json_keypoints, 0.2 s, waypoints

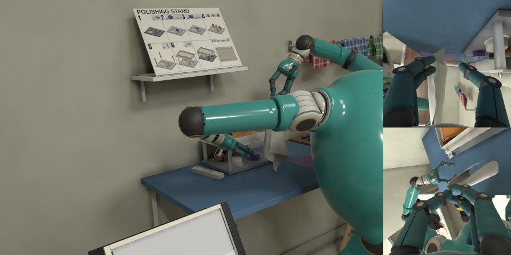R 389 39 350, 18 58 -79, -23 -76 -61, 0, tips 0 2 143, 12 15 146, -12 8 144. L 426 169 118, 0 -82 -58, 100 0 0, 45, tips 0 31 146, 12 -30 147, -12 -30 147. Base. Camera -725 1092 558, 84 -50 -21, -52 -85 -7
{"right": {"points": [366.6, -31.1, 444.8, 391.1, 46.5, 356.0, 386.4, 31.4, 343.7], "thumb": [0.0, 1.8, 143.3], "index": [11.5, 14.6, 146.0], "middle": [-11.5, 8.4, 144.4]}, "left": {"points": [425.3, 267.2, 187.7, 458.1, 169.5, 118.3, 393.4, 169.2, 118.3], "thumb": [0.0, 31.4, 145.6], "index": [11.5, -30.4, 147.1], "middle": [-11.5, -30.4, 147.0]}, "base": [0.0, 0.0, 0.000]}

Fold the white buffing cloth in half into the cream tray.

{"right": {"points": [366.8, -30.9, 445.0, 391.2, 46.7, 356.2, 386.5, 31.6, 344.0], "thumb": [0.0, 6.4, 140.9], "index": [11.5, 8.8, 144.0], "middle": [-11.5, 6.1, 143.5]}, "left": {"points": [425.3, 267.2, 187.7, 458.2, 169.5, 118.3, 393.3, 169.2, 118.3], "thumb": [0.0, 31.5, 145.6], "index": [11.5, -30.6, 147.1], "middle": [-11.5, -30.6, 147.0]}}
